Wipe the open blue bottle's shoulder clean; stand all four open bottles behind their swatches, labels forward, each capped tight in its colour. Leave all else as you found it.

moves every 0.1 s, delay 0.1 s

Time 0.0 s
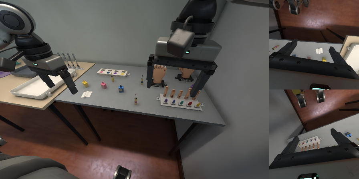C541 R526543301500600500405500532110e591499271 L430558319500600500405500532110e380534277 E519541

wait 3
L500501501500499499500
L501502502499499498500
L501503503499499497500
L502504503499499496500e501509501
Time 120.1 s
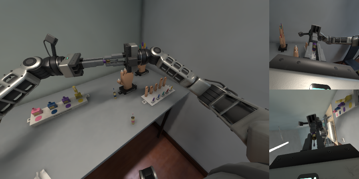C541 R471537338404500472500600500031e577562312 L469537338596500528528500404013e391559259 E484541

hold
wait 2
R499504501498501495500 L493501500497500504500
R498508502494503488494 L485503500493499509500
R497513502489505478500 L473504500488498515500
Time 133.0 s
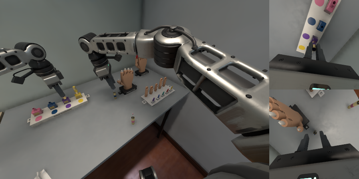C540 R472575347525597505518500402038e524518315 L406582335500600499432500573013e390529265 E484541

L501502501500558499500e500500499
L501502501500558500500
L501502501501558500500
L501502501501558499500
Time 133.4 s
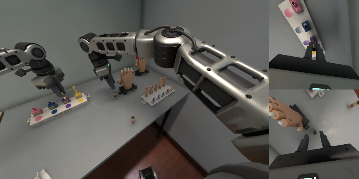C540 R472575347525597505518500402038e524518315 L406582335499600499520501598013e390530265 E484541

L501503501501558499500e499500499
L501503501501558499500
L500503501501557499500
L500503501501550500500
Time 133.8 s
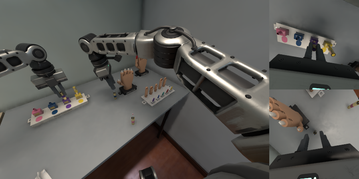C540 R472576347525597505518500402038e524518315 L406583335500600500581501559013e390530265 E484541

L500503500500539500500
L500502499500522500500
L500502500500509499500
hold
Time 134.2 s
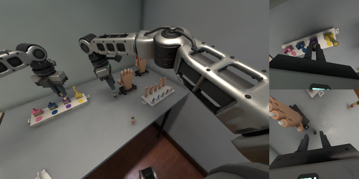C541 R472576347525597505518500402038e524518315 L406583336499600500600501507013e390531265 E484541

hold
L500502500500500500517
hold
hold
